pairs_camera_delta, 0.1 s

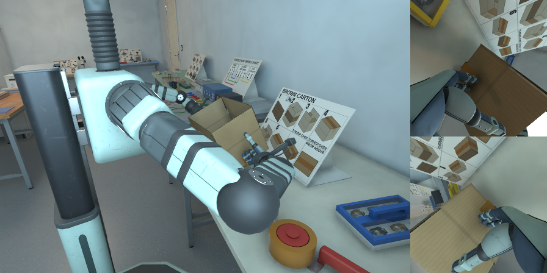R 142 25 812, -44 -64 63, 24 59 77, 81, tips 12 -11 103, 18 89 104, 3 87 105, -11 90 102. L 27 -78 1081, 20 -1 -98, -51 -85 -10, 81, tips 13 10 103, 18 -89 104, 3 -98 103, -11 -90 102. Base. Camera 1282, -5 -92 -38

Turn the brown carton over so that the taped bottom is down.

R: position x=+3 y=+8 z=+13 rotation rx=-3.4 ry=-3.8 rz=+8.3 thumb thumb_x=+0 thumb_y=+0 thumb_z=+0 index index_x=+0 index_y=+0 index_z=+0 middle middle_x=+1 middle_y=+0 middle_z=+1 ring ring_x=+0 ring_y=+0 ring_z=+0 | L: position x=+9 y=+13 z=-2 rotation rx=-3.3 ry=-2.8 rz=+8.7 grip=-1 thumb thumb_x=+0 thumb_y=+0 thumb_z=+1 index index_x=-1 index_y=+0 index_z=+0 middle middle_x=+0 middle_y=-2 middle_z=+0 ring ring_x=+0 ring_y=+0 ring_z=-1
